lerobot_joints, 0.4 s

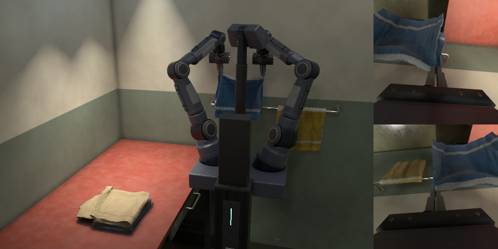R joints -32 9 25 73 -36 98 47, 374 -62 1386, 42 0 -91, -1 100 0, 3. L joints -32 -4 7 78 -30 95 29, 373 180 1386, 42 0 -91, -1 100 0, 5. Torso joints 583. Base. Camera -1693 -241 1768, 91 28 -32, 29 -96 -2
{"right_j1.pos": -32.5, "right_j2.pos": 9.4, "right_j3.pos": 24.6, "right_j4.pos": 73.0, "right_j5.pos": -35.8, "right_j6.pos": 98.3, "right_j7.pos": 46.6, "right_grip.pos": 3, "left_j1.pos": -31.7, "left_j2.pos": -3.5, "left_j3.pos": 7.0, "left_j4.pos": 78.3, "left_j5.pos": -30.5, "left_j6.pos": 95.3, "left_j7.pos": 28.9, "left_grip.pos": 4, "t1.pos": 583.2, "forward.pos": 0.0, "left.pos": 0.0, "turn_left.pos": 0.0}

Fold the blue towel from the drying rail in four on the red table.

{"right_j1.pos": -32.5, "right_j2.pos": 9.4, "right_j3.pos": 24.6, "right_j4.pos": 72.9, "right_j5.pos": -35.8, "right_j6.pos": 98.3, "right_j7.pos": 46.6, "right_grip.pos": 0, "left_j1.pos": -31.7, "left_j2.pos": -3.5, "left_j3.pos": 7.0, "left_j4.pos": 78.3, "left_j5.pos": -30.5, "left_j6.pos": 95.3, "left_j7.pos": 28.9, "left_grip.pos": 6, "t1.pos": 583.2, "forward.pos": 0.0, "left.pos": 0.0, "turn_left.pos": 0.0}
